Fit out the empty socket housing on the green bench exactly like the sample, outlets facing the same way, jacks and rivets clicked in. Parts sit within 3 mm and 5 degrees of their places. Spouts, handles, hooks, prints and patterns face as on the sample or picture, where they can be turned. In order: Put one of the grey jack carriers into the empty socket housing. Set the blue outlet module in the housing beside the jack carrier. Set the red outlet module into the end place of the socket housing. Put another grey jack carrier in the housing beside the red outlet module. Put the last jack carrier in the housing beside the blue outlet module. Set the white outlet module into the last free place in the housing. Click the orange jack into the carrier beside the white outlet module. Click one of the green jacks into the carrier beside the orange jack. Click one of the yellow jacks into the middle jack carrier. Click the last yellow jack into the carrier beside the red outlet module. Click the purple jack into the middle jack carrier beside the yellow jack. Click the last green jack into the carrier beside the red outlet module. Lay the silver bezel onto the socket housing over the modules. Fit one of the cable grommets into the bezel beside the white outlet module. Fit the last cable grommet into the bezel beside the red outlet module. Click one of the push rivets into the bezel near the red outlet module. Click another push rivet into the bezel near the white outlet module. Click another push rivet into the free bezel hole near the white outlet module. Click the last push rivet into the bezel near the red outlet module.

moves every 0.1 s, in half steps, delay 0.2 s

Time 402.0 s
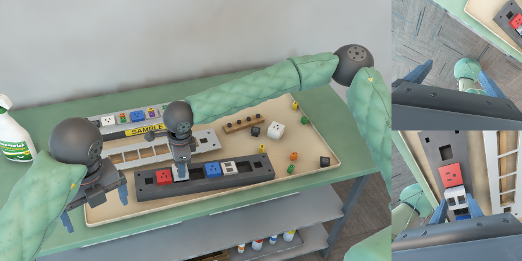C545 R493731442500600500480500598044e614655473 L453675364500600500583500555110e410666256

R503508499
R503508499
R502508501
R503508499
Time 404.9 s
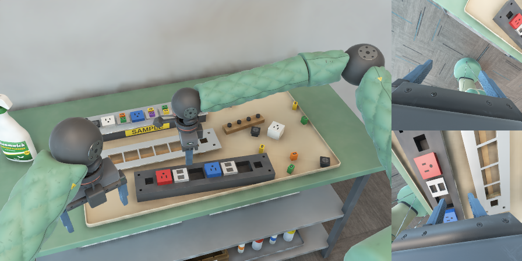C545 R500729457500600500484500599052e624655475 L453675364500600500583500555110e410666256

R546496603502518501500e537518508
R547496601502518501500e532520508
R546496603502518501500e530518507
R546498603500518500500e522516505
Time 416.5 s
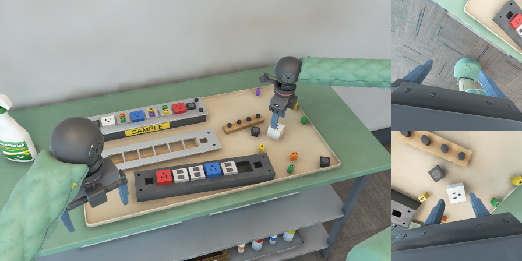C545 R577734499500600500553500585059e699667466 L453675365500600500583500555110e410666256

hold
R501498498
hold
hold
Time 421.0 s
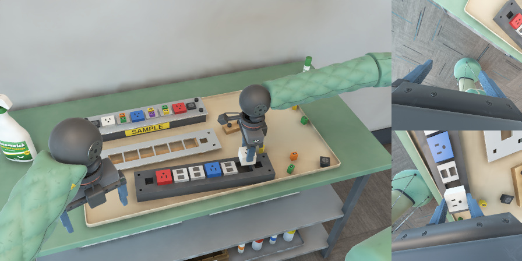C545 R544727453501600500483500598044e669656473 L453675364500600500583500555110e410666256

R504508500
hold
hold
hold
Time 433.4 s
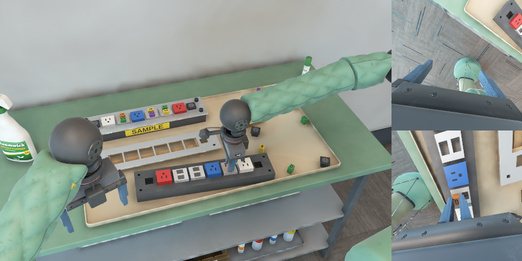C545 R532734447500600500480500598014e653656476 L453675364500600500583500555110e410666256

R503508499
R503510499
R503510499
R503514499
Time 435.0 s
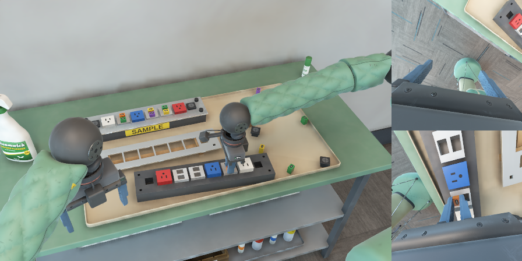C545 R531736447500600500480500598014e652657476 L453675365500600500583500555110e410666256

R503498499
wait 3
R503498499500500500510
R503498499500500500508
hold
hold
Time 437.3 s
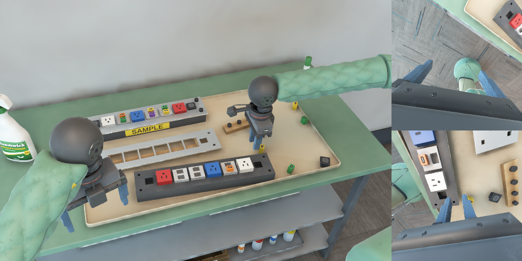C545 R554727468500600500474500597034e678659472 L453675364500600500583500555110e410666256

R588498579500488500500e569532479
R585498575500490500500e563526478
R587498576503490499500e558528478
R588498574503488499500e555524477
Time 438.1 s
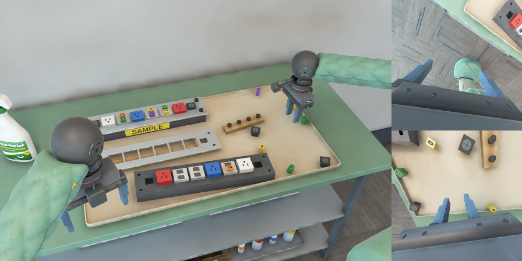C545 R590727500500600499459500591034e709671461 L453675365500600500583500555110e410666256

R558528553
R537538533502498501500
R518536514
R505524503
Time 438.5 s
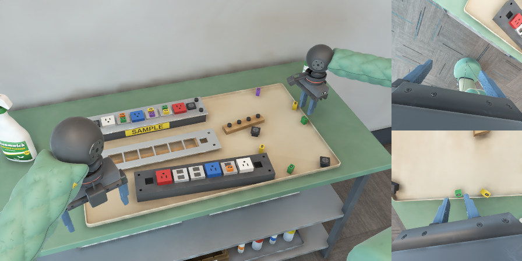C545 R605732513500600499455501590034e717676457 L453675365500600500583500555110e410666256

R499512497
hold
R499498497
hold
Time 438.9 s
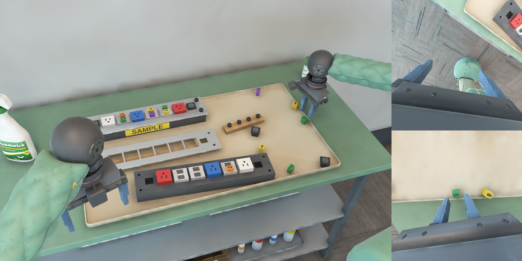C545 R606737515500600500455500589034e719679456 L453675365500600500583500555110e410666256

hold
hold
hold
R497496496
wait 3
R499510497e490494506
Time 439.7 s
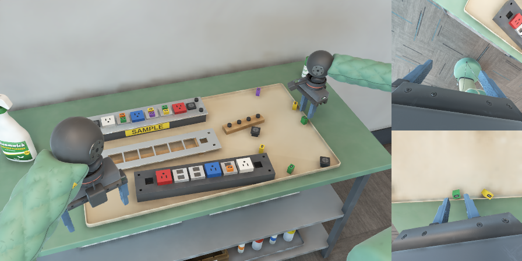C545 R606737514500600500455500589034e718679457 L453675365500600500583500555110e410666256

R497524496
R498528495
R499524497
R501516498
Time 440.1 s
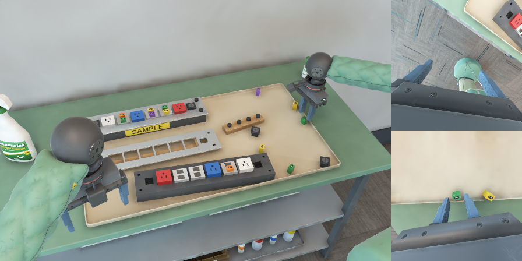C545 R605740514500600500455500589034e718678457 L453675365500600500583500555110e410666256

R501506498
hold
hold
R501496498500502500474
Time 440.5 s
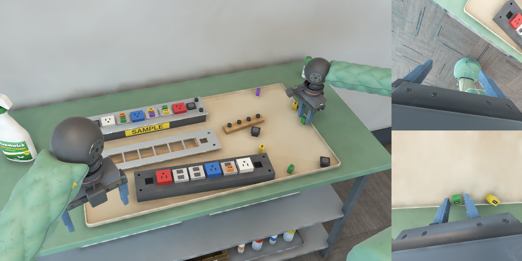C545 R605744514500600500455500589034e718680457 L453675365500600500583500555110e410666256

hold
hold
hold
hold
hold
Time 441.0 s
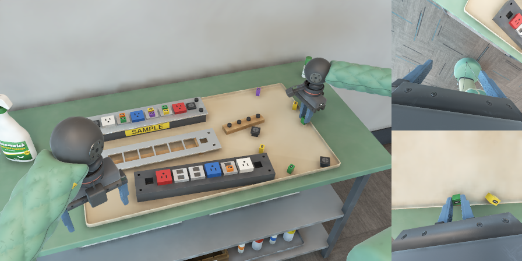C545 R605744514500600500456500590019e718680457 L453675365500600500583500555110e410666256

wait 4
R499488497
R499472497
R497446496500496500500
R493422492500490500500
R477412479500480500500e477468510
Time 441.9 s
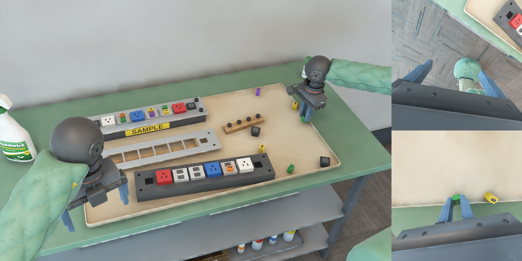C545 R605741514500600500456500590019e718679457 L453675365500600500583500555110e410666256

R457416462500470500500e468460515
R437440447501464498500
R423470435501462498500
R416492427500460500500
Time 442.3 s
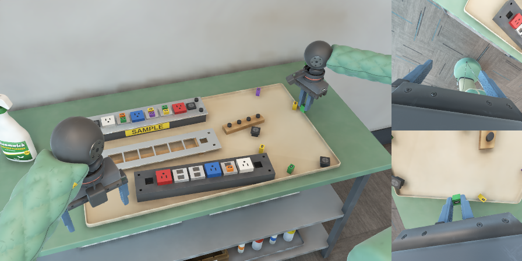C545 R599724509500600500441500581019e716674458 L453675365500600500583500555110e410666256

R414498426499460502500e437476530
R414496426499458502500
R416496427500460500500
R416498427500460500500e423482532
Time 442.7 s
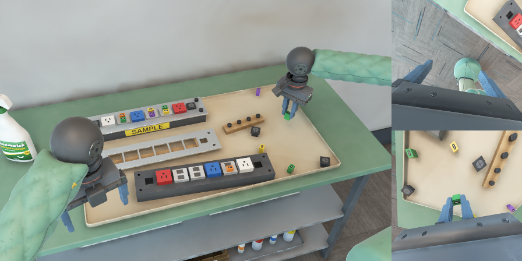C545 R581723494500600500420500561019e706669463 L453675365500600500583500555110e410666256

R416498427500460500500e419480530
R417496430499460502500e416482528
R416498427499460502500e409484527
R418498428500460500500e410484526
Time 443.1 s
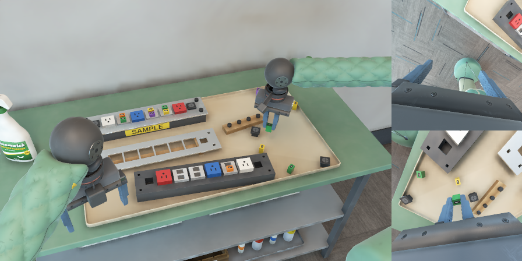C545 R563722479501600501406500535019e691664469 L453675365500600500583500555110e410666256

R416498427500460500500e402486524
R419498431499462502500e404490520
R420502432499462502500e403494518
R434512441499466502500e414500514
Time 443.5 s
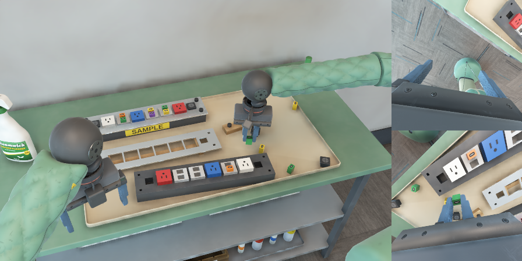C545 R545722464500600501400500506019e673660473 L453675364500600500583500555110e410666256

R448524453500472500500
R467528472500482500500
R487528486499490502500
R499520497
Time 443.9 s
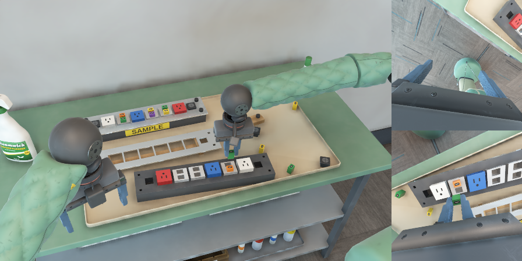C545 R531726453501600500401501483019e656659476 L453675364500600500583500555110e410666256

R504510500
hold
hold
hold
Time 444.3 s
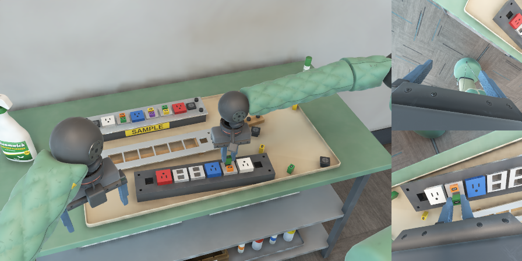C545 R530730452500600500402500480019e654661477 L453675365500600500583500555110e410666256

hold
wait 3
R504498500
hold
R504498500
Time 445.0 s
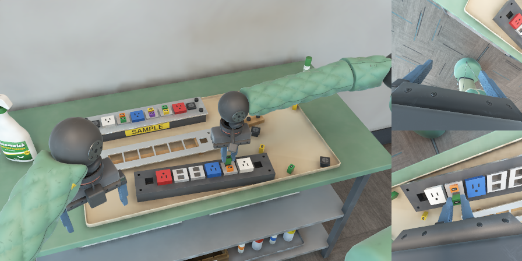C545 R530730452500600500402500480019e654661477 L453675364500600500583500555110e410666256

hold
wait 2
R504498497
R502500496
R502504496
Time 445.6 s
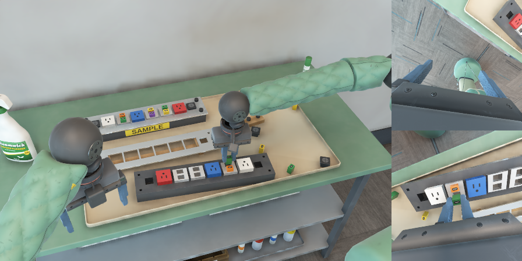C545 R531730452500600500402500480019e654662477 L453675364500600500583500555110e410666256

R503508499
R503508499
R503508499
R503508499
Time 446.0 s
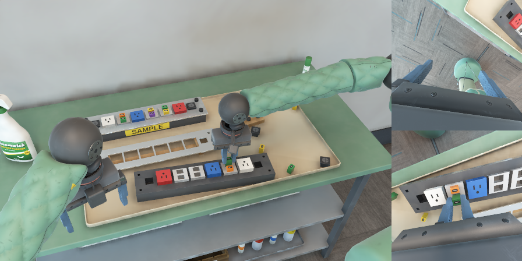C545 R531732452500600500402500480019e654662477 L453675364500600500583500555110e410666256

R503510499
R503510499
R503510499e490504502
R503508499
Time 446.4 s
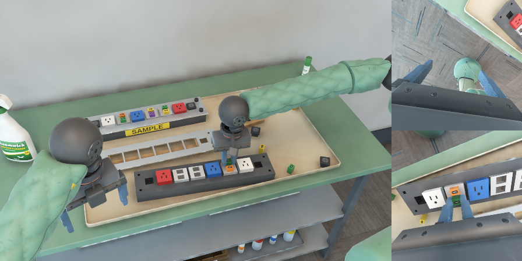C545 R531735452500600500402500480019e654663478 L453675364500600500583500555110e410666256

R503508499
R503512499
R503518499
R503522499
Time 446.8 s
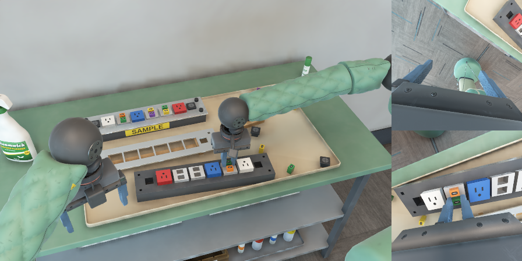C545 R531736452500600500402500480019e653663478 L453675364500600500583500555110e410666256

R503526499
hold
hold
R503520499
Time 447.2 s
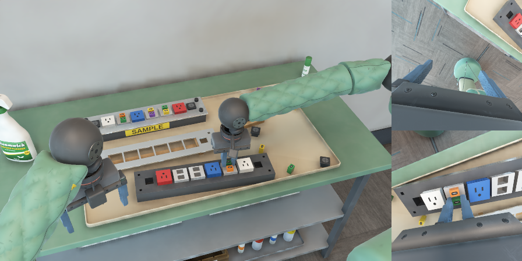C545 R531736452500600501402500480019e653664478 L453675364500600500583500555110e410666256

R503516499
R503510499
R503506499
R503504499
hold
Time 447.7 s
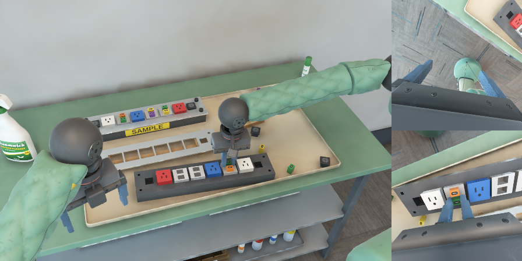C545 R531736452500600500402500480019e653664478 L453675365500600500583500555110e410666256

hold
R503502499
R503500499500500500510
R503500499500500500508
hold
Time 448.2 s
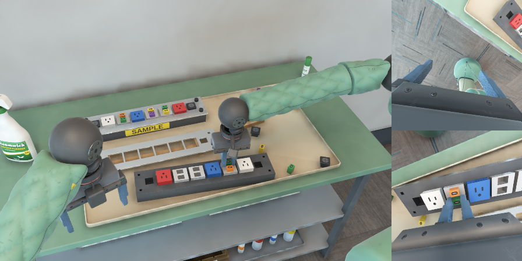C545 R531736452500600500402500480019e653664478 L453675364500600500583500555110e410666256

hold
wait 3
R503496499
R503492499
R504478500
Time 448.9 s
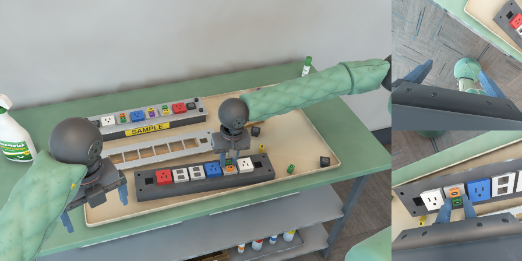C545 R531736452500600500402500480027e653664478 L453675364500600500583500555110e410666256

R508464506e502486496
R526456529500502500500e523486494
R547458553500504500500e551496493
R566474572500506500500e569512493
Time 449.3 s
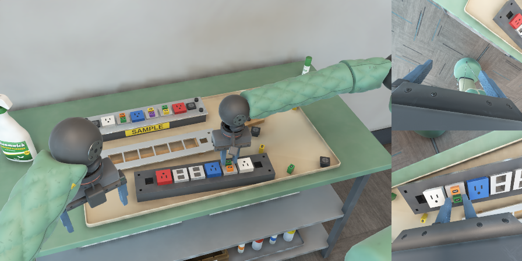C545 R531732453500600500402500480027e654662477 L453675365500600500583500555110e410666256

R572488582500508500503e572518492
R574496588500512500500e568520490
R575498586500514500500e565522488
R576498584500514500500e563522487
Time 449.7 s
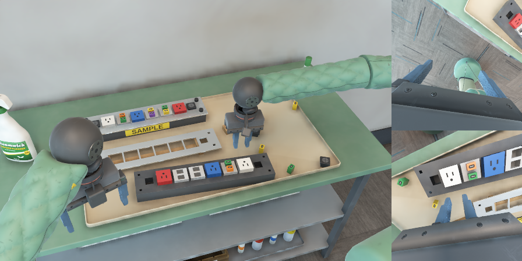C545 R543727466500600500401500484027e669662475 L453675364500600500583500555110e410666256

R574498583500516500500e558522487
R574498583500518500500e549518487
R575500586501518498500e545518487
R573498585501516498500e540516487
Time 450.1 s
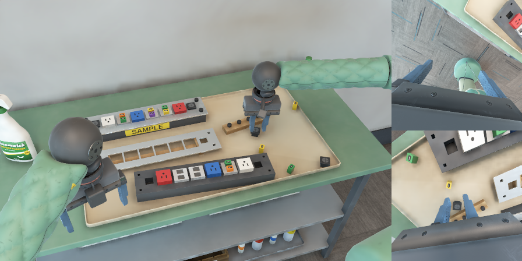C545 R558726485500600500400500495030e684666472 L453675364500600500583500555110e410666256

R574498583500516500500e538518488
R573496585502518501500e532518490
R571496584503518499500e525510490
R572498582501516498500e520512492
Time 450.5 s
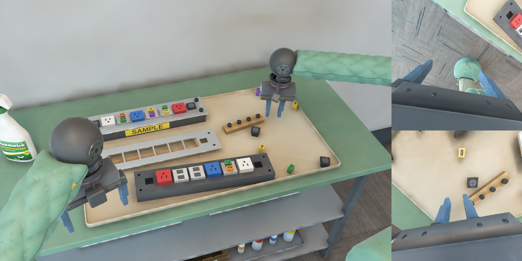C545 R574727503500600499400500508030e696670468 L453675365500600500583500555110e410666256

R572498582500514500500e520512492
R571504581502512501500e513514496
R564512576503510499500e507514499
R553528559501508498500e501516503
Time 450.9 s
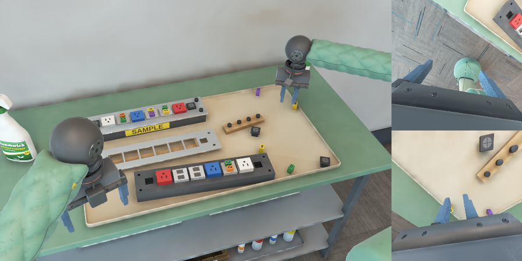C545 R589727521500600499402500520030e703673465 L453675365500600500583500555110e410666256

R536540539e495516506
R516538517502502501500e492514507
R504528505
R499514497
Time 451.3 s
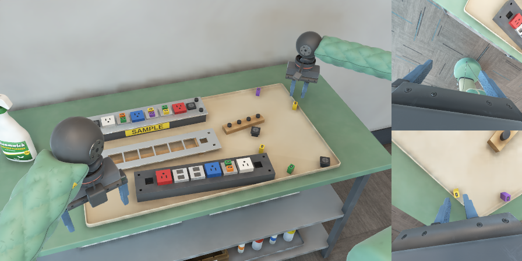C545 R600733534500600499403500525030e706676464 L453675365500600500583500555110e410666256

R500504496
hold
R501498498
hold
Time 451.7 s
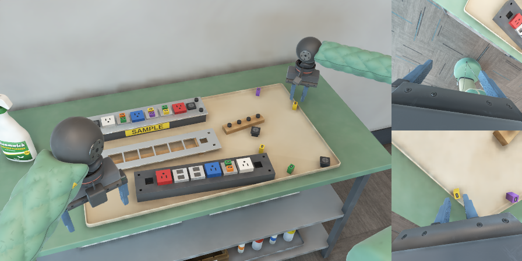C545 R601737535500600500403500525030e706677464 L453675365500600500583500555110e410666256

hold
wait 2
R497494496
hold
hold
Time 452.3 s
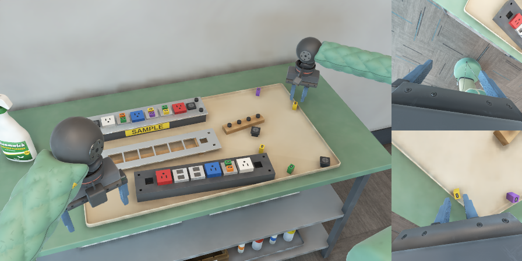C545 R601738535500600500403500525030e706677464 L453675365500600500583500555110e410666256

R499496497
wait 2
R499510497
R499524497
R501528498
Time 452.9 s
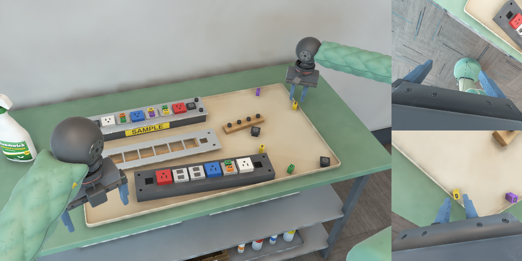C545 R600737535500600500403500525030e706677464 L453675365500600500583500555110e410666256

R501524498
R501516498
R501506498
hold
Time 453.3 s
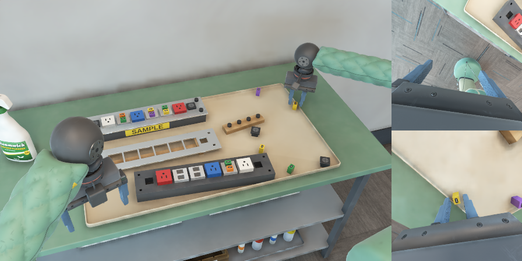C545 R600744535500600500403500525030e706679464 L453675365500600500583500555110e410666256

R499496497500500500470
hold
hold
hold
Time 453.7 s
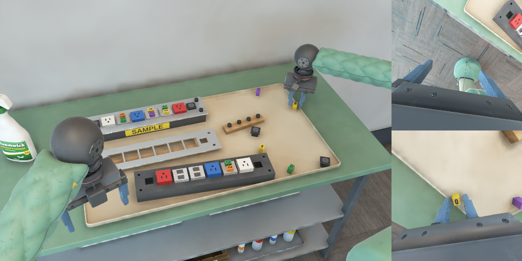C545 R600744535500600500403500525024e706680465 L453675365500600500583500555110e410666256

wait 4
R501494498
R501480498
R499460497500502500500e489484503
R495432493e484476505
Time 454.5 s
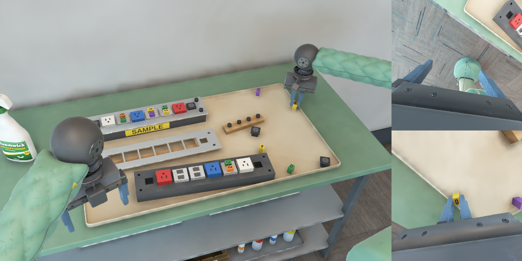C545 R600744535500600500403500525014e706680465 L453675365500600500583500555110e410666256

R488414485500504500500e481472506
R470412467500508500500e476470508
R451428450500512500500
R435456435501516498500
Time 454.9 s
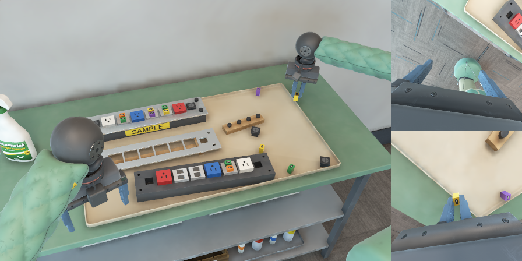C545 R599730533500600500404500528014e706675464 L453675365500600500583500555110e410666256

R424480425500518500500
R421496418498522499500e451482520
R422498419498526499500e450478519
R423496422500530500500e447480520
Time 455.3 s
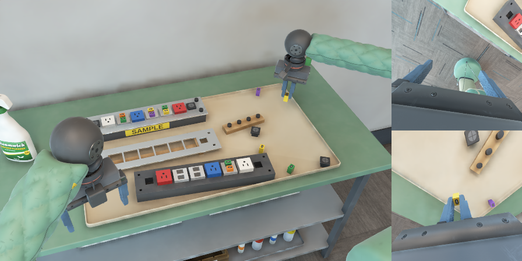C545 R584722519500600500408500539014e701671466 L453675365500600500583500555110e410666256

R422498419499532502500e442482520
R422498419499532502500
R423498422500532500500
R423496422500534500500e429480520
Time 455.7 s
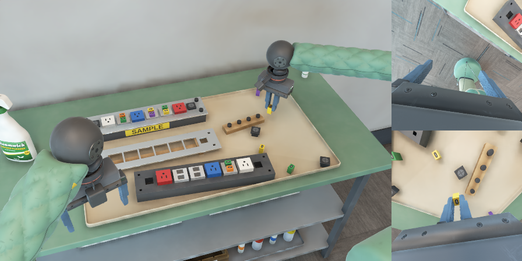C545 R568722502500600500419500559014e691666469 L453675365500600500583500555110e410666256

R423496422499534502500e426476518
R423496422499532502500e424480517
R421498418499534502500e416478515
R424498420500534500500e415480512
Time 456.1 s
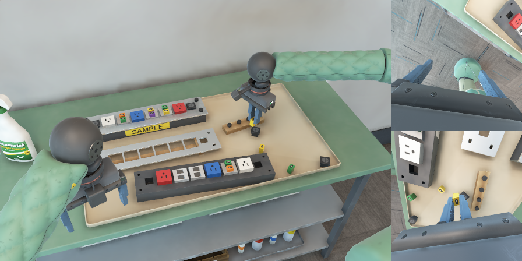C545 R551722486500600500436500576014e679661472 L453675365500600500583500555110e410666256

R423496422500534500500e411480510
R423496422499532502500e408480509
R422496419499530502500e405478505
R426498421500524500500e404482502
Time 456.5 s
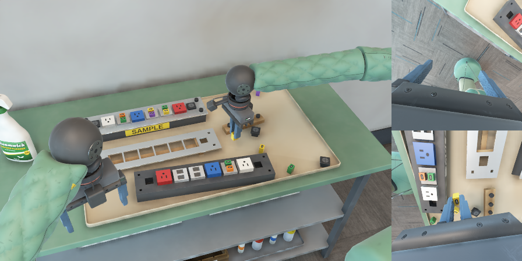C545 R534722470501600500456500590014e662656474 L453675364500600500583500555110e410667256

R423498422500522500500e401488501
R426500426499518502500e403488497
R431506428499514502500e406492494
R444518439499510502500e420500495
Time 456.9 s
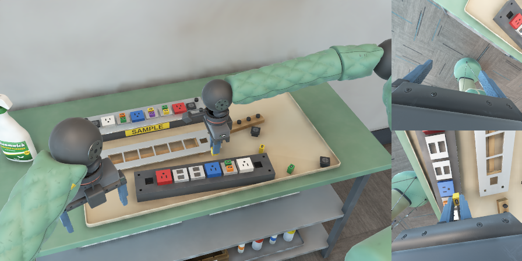C545 R518722453501600500473500596014e643651475 L453675364500600500583500555110e410666256

R461528457500508500500
R480530478
R496524491
R503514499
